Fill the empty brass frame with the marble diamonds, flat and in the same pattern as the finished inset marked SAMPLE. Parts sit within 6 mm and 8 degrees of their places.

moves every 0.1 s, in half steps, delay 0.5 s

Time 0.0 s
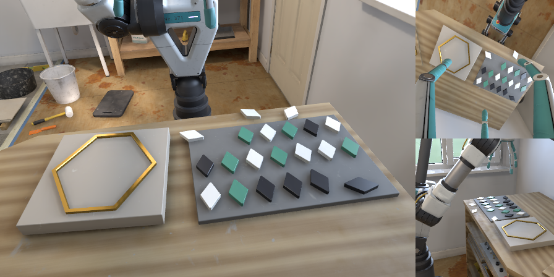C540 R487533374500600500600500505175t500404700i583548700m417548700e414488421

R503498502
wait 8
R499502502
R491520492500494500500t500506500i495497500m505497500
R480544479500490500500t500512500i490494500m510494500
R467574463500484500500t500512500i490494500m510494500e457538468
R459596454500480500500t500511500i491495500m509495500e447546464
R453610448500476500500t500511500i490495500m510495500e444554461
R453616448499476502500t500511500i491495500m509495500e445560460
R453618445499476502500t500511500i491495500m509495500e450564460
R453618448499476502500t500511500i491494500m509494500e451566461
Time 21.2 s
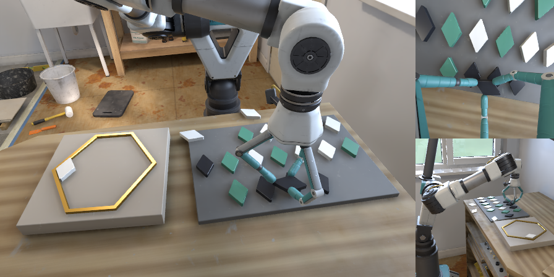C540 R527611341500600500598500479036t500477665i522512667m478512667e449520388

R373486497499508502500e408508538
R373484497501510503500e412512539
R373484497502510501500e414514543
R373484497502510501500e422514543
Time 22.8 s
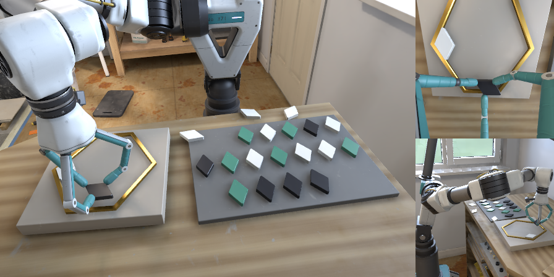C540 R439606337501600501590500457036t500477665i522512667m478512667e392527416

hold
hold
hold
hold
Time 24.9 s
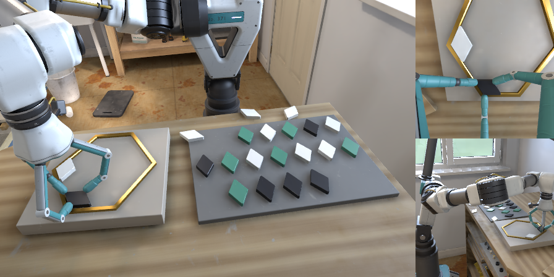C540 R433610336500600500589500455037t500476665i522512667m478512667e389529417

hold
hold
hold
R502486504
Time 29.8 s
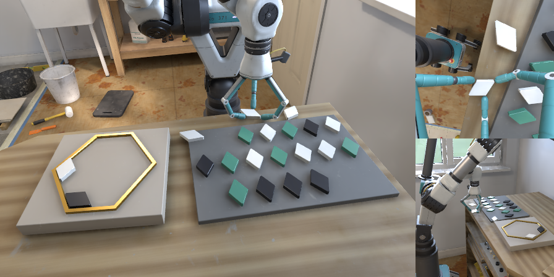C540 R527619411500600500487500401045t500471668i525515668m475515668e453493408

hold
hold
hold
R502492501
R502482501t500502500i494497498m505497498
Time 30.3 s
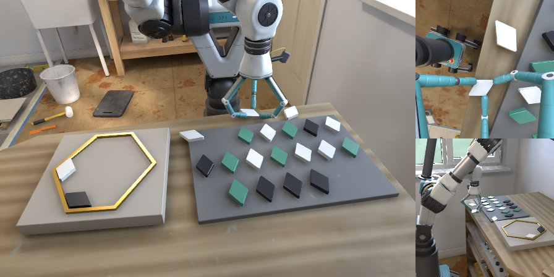C540 R527619411500600500487500401036t500477665i522512667m478512667e452493408

R493476495500504500500t500503498i494497497m506497497
R481474489500508500500t500505498i493497497m507497497
R458478473500514500500i493496497
R435482460500516500500t500506497i492495496m508496496
R414482445500520500500t500507497i491495496m509495496e394526509
R400482438499524502500t500507496i490494495e373542507
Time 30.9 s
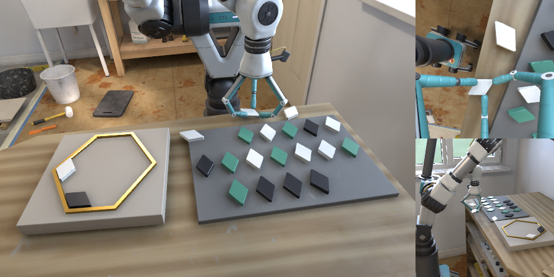C540 R526617410500600500486500401036t500477666i522512667m478512667e451493408

R391484432499526502500t500508496m510494495e370550512
R388484430499526502500e366568512
R389484428499526502500e373570519
R388482430501526503500e378582518
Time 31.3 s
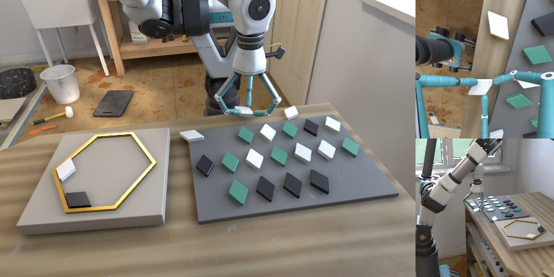C540 R519614405500600500479500402036t500477666i522512667m478512667e438494410

R388482427501528503500e393572528
R388480430499528502500e407564536
R388480430498526503500e416568534
R388482430498526503500
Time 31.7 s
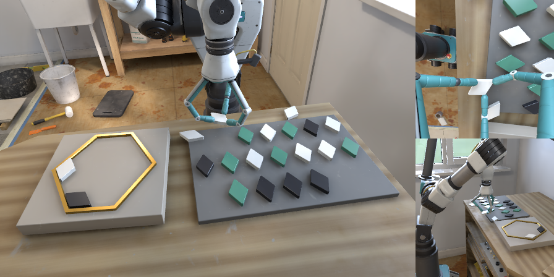C540 R498611392501600500463500407036t500477666i522512667m478512667e415504412

R389486428499526502500
R389488428499526502500
R389490428499526502500
R388492430501526503500e463550518
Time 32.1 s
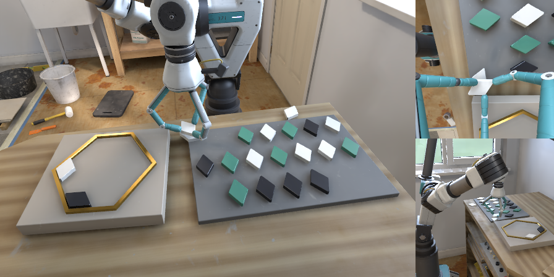C540 R480609380501600500450501413036t500477666i522512667m478512667e397516418

R388494430501526503500e468548514
R388496430499526502500
R393496433498526503500
R402494437498526503500
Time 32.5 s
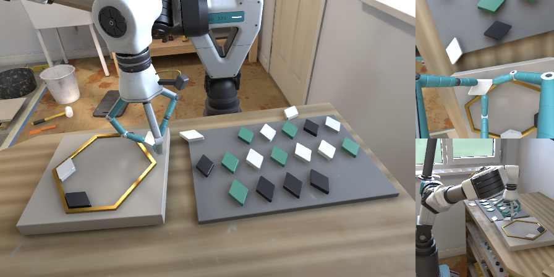C540 R461607368501600500437500422036t500477666i522512667m478512667e387525424

R420494450499524502500
R441494462499520502500
R466494479
hold
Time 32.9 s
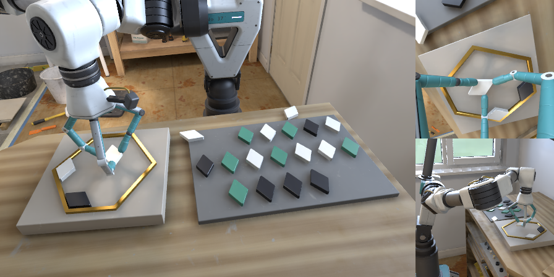C540 R442606355501600501426501433036t500477666i522512667m478512667e382532426

R498496499499502502500
hold
hold
R501504503
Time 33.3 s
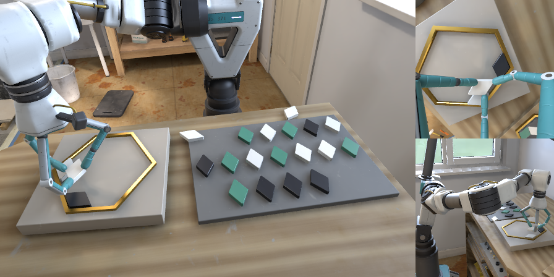C540 R427606346500600500417500444036t500477666i522512667m478512667e381534426

R501512503e500500500
R501518503
R502516501
R502512501
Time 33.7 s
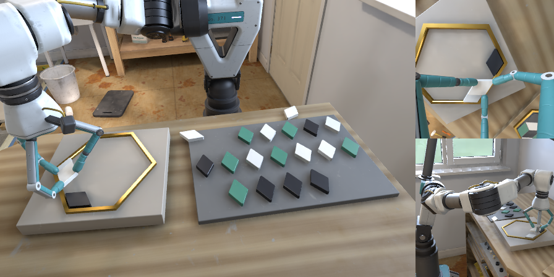C540 R427606345500600500417500445036t500477666i522512667m478512667e382534426

R501510503t500507496i492495496m508494496
R499506504t500502499i497498499m503498499
Rt500499500i501500500m499500500
Rt500498500i501501500m499501500
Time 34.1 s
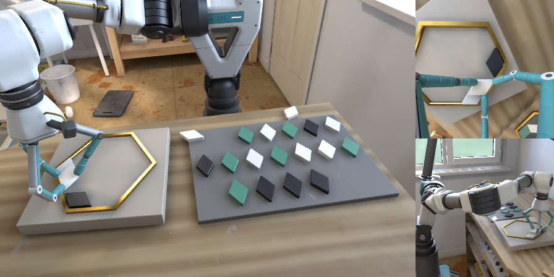C540 R427609345500600500417500445036t500477666i522512667m478512667e381534426

Rt500498500i502501500m498501500
Rt500495502i504503501m496503501
Rt500495502
Rt500496502i503502501m497502501
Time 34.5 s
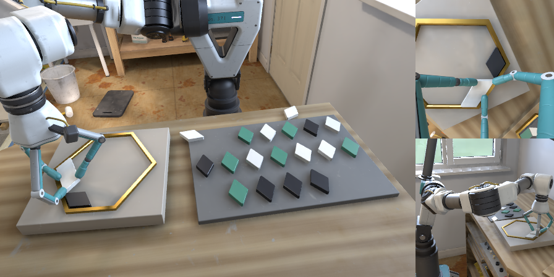C540 R426610345500600500417500445036t500476666i522512667m478512667e381535426

Rm498501502
Rm498501502
hold
hold
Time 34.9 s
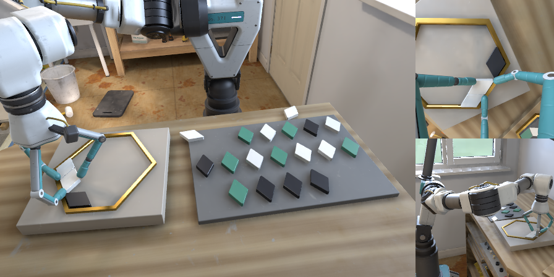C540 R426610345500600500417500445046t500470668i526515668m475515667e381535426

R502488501m498501501
R505478503
R526470508m498501501
R552470516m501500500
R588474527
R614480535e530468474
R630486541e537464467
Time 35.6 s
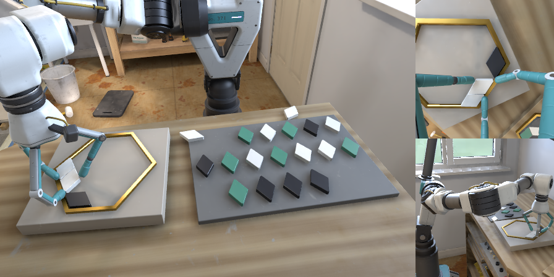C540 R427608346500600500417500445049t500470668i527515668m473516669e381534426

R636490543e545460463
R637494541501498498500
R639496542
R637498541
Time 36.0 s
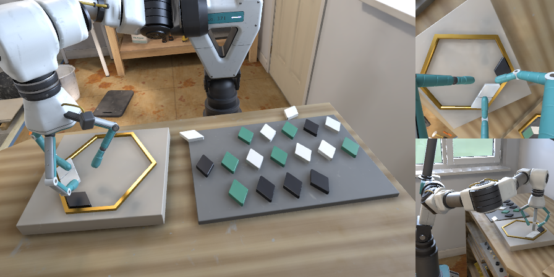C540 R438605349499600500417499445048t500470668i527515668m473516669e384531424

R636500543e567466452
R636500543e573464454
R639500542498498499500e581464454
R637500544e586470453
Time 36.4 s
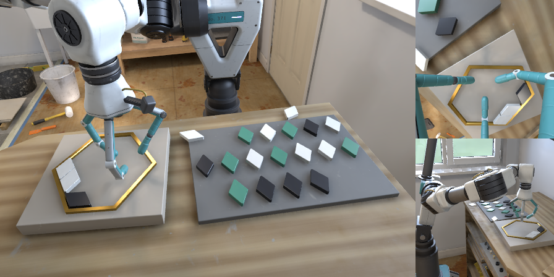C540 R464604357499600500417499444048t500470668i527515668m474516669e393523416

R636502543e591474453
R636502543501498498500e594478456
R637504541e603480457
R637506541e608484460
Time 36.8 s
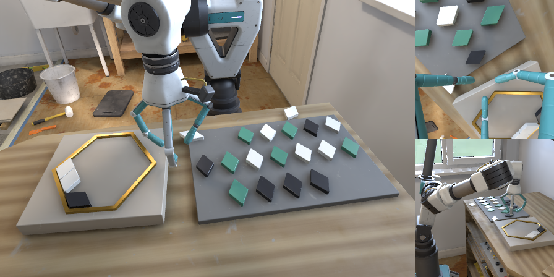C540 R488604364499600499417499444048t500470668i527515668m474516669e407517408

R637506541e612486465
R636506543e613490471
R636506543499498497500e615496475
R636508543e617502479
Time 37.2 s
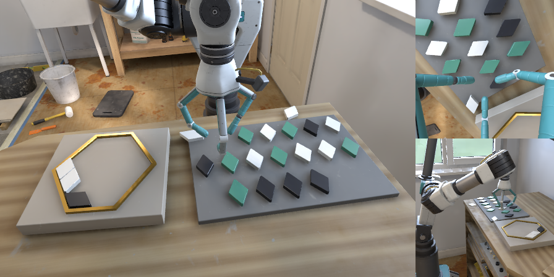C540 R508605370499600500418499443048t500470668i527515668m474516669e425511400

R636508543e618506484
R636510543e622510489
R634510542500498500500e627514496
R629512538e618520499
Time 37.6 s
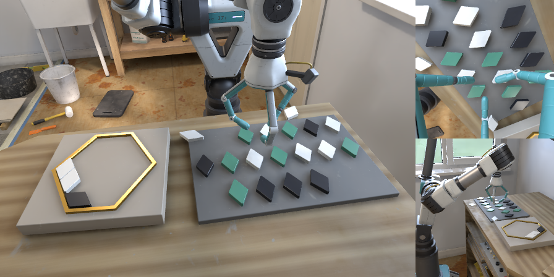C540 R534606378499600500418499442048t500470668i527515668m474516669e445508395

R619516536e611522504
R596518530
R569518523
R540512513
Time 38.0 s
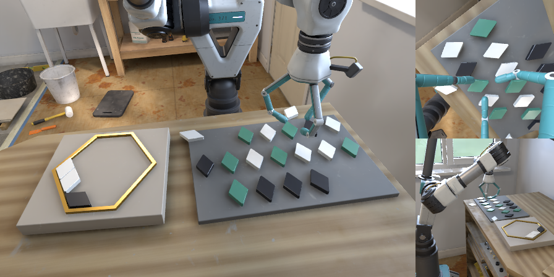C540 R554608384499600500419499442048t500470668i527515668m474516669e467509394

R517506507499498497500
hold
hold
hold
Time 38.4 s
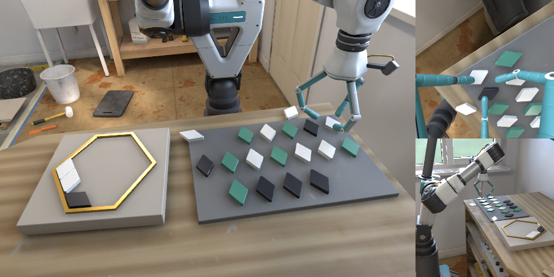C540 R573612390499600500419499441048t500470668i527515668m474516669e484512395

hold
hold
R499500502
hold
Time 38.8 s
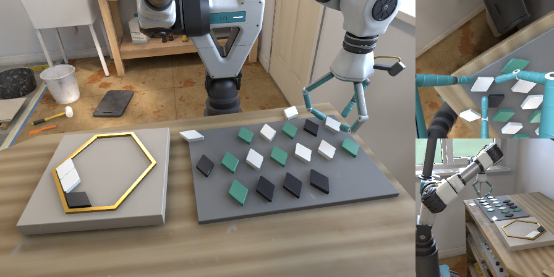C540 R574612390500600500419500441048t500470668i527515668m474516669e486513395

hold
hold
R502508501
R500518500
R500522500
R500520500
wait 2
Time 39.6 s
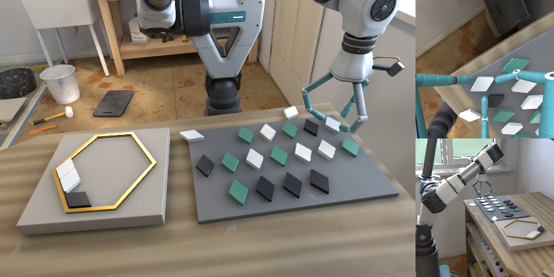C540 R574613390500600500419500441048t500470668i527515668m474516669e486513395

hold
Rt500502499i498499499m502498498
Rt500508499i493496499m507496498
Rt500504500i498499500m502499500
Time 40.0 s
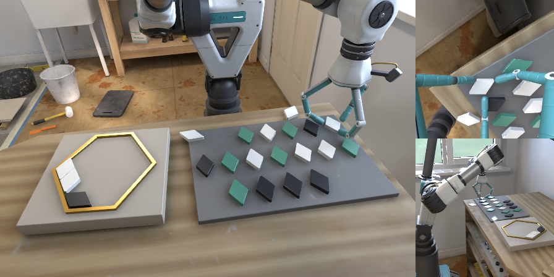C540 R573616390500600500419500441048t500470668i527515668m474516669e486515394

Rt500503498i496497498m504498498
R501500503t500502497i495497497m504497497
Rt500504498i494496497m506497497
Ri495498499m504497499
Ri495498499
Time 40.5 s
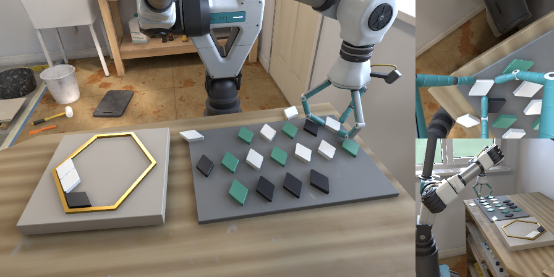C540 R574616390500600500419500441039t500475668i523513668m477513667e486515394

hold
Rm505498499
hold
R502496504
R502486504
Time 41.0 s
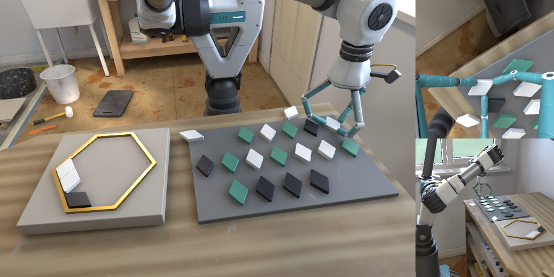C540 R573616390500600500419500441036t500477665i522512667m478512667e486515394

R496478502
R485470497t500503499i494497498m505497498
R463472494t500504498i493496497m506497497
R439478490500502500500t500505498m507496497e441480498
R413484489t500506497i492496496m508496496
R392490484i491495496m509496496
R379496482t500507496m509495495
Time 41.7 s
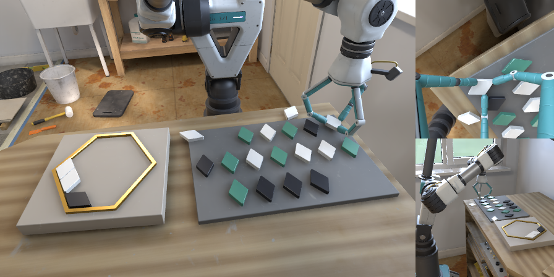C540 R573613390500600500419500441036t500477666i522512667m479512667e485514394

R373500480t500508496i490494495m510494495e379494499
R371502479501502503500e385496505
R371502479i489493494m511494494e380498512
R371502479e380506515
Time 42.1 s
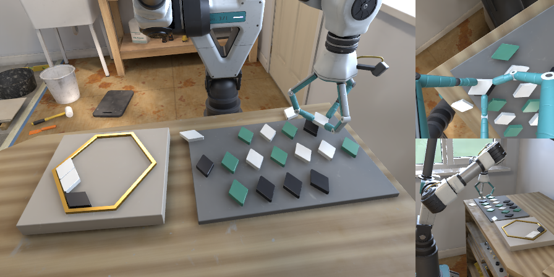C540 R560610387500600500419500441036t500477666i522512667m479512667e472510394

R373502480e380512519
R373500480e380514526
R373498480e380516533
R373496480499502502500e382518540
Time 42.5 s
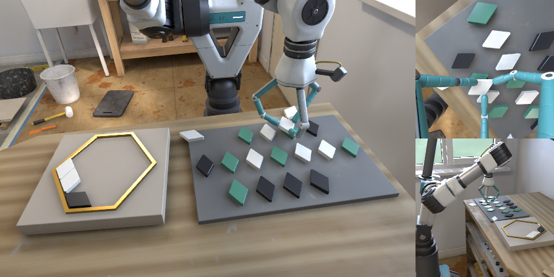C540 R535611383500600500419500442036t500477666i522512667m479512667e451509394

R373494480e382526545
R373492480e387528551
R373488480e391532556
R373486480501502503500e397532560
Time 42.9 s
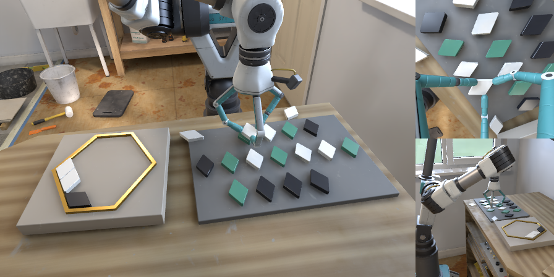C540 R512611379500600500418500442036t500477666i522512667m479512667e430510399

R373484480e401538563
R374482478e408538566
R374482478e416542566
R373484480e420548566
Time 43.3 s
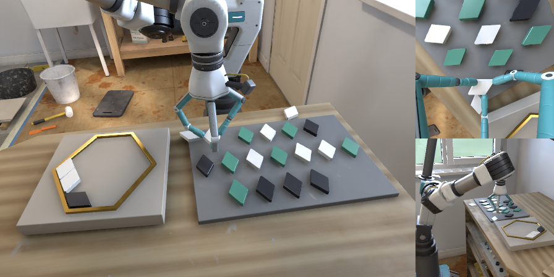C540 R493610375500600500418500443036t500477666i522512667m479512667e409515407

R373488480499502502500t500509496i489493495m510493495
R373490480e430570559
R373494480e438574554
R376494480501502503500e448566551
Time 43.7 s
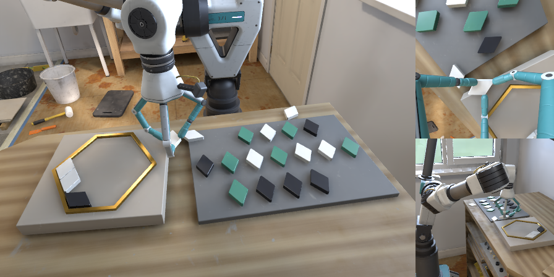C540 R470608371500600500418500443036t500477666i522512667m479512667e393521419

R382494481e460550548
R398494485
R420496489
R448494491
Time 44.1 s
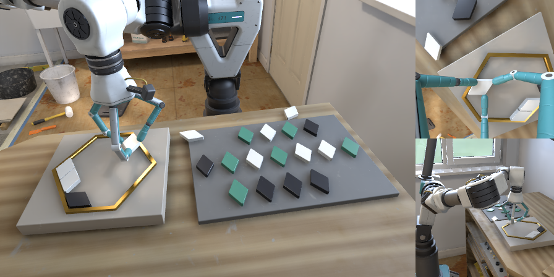C540 R445607366501600500417500444036t500477666i522512667m479512667e380532430

R473494496
hold
hold
hold
